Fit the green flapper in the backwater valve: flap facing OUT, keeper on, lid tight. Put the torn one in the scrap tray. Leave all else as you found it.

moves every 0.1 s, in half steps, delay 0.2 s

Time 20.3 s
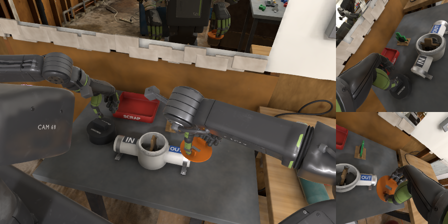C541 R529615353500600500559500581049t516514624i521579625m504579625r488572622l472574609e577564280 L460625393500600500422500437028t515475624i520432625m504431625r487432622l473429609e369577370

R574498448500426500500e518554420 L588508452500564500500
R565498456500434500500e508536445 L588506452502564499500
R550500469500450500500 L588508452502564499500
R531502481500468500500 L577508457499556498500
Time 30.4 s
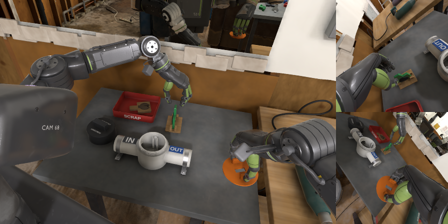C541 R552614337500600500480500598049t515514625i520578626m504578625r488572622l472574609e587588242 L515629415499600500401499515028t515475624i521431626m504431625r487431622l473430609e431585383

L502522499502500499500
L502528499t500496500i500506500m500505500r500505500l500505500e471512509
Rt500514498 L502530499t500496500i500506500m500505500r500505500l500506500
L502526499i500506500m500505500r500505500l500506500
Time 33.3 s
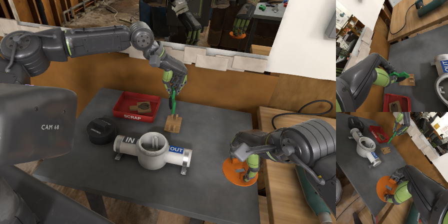C541 R552614337500600500480500598049t515514624i520578626m504578625r488572622l472574609e587588242 L512613409500600501405500470004t515464624i521447626m504445625r487452622l472451610e421565379

L486504459497418500500
L483504456498412501500e512450455
L480504456500406500500e518474471
L482504455500402500500e520502496
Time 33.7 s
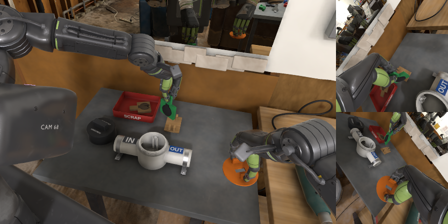C541 R552614337500600500480500598049t515514624i520578626m504578625r488572622l472574609e587587242 L509614402500600500432500427004t515464624i521447626m504445625r487452622l472451610e423549368

L482504455500400500500e524526519
L482504455498400501500e530524513
L482504455497402500500e533510495
L482504452497402500500e531504487
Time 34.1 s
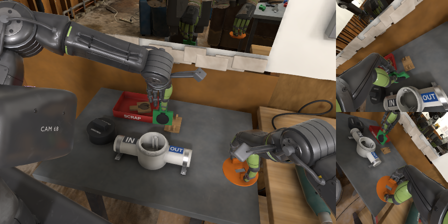C541 R552614337500600500480500598049t515514624i520578626m504578625r488572622l472574609e587587242 L503615392500600501504501400004t515464624i521447626m504445625r487452622l472451610e434547364

L479504452498400501500e526504490
L482504455497404503500e517508498
L484506458496412501500e503516513
L488506468497430500500e487520525
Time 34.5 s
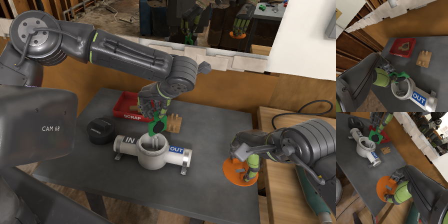C541 R552614337500600500480500598049t515514624i520578626m504578625r488572622l472574609e587587242 L499615383500600501570501428004t515464624i521447626m504445625r487452622l472451610e447550359

L493502477497452500500e475512527
L497502487497474500500
hold
L503500497500498500500
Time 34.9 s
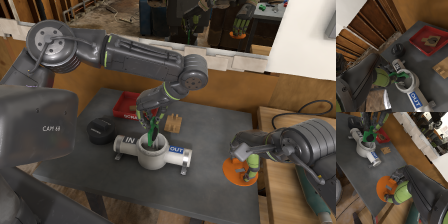C541 R552614337500600500480500598049t515514624i520578626m504578625r488572622l472574609e587587242 L495616376500600501596500472004t515464624i521447626m504445625r487452622l472451610e451554359

hold
hold
L506504498503494503500e477504520
L507510499505488506500e484514522
